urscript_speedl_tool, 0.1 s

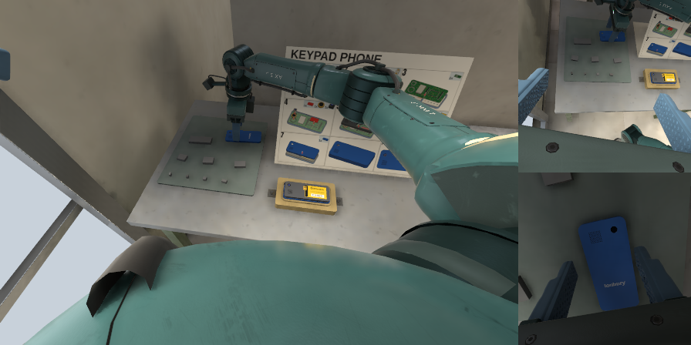R -67 448 520, -10 100 0, 6 1 100, 60. L -240 68 167, 27 68 68, 94 -3 -35, 110. Base. Head -25 52. Camera 487, 0 79 62, 100 0 0

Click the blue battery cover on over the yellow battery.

speedl(in_tool([-0.013, 0.011, 0.048, 0.00, 0.00, 0.00]), a=5) # right
rq_move(115) # right
speedl(in_tool([0.000, 0.000, 0.000, 0.00, 0.00, 0.00]), a=5) # left
rq_move(0) # left
set_base([0.000, 0.000, 0.00])
set_head([0.00, 0.00])
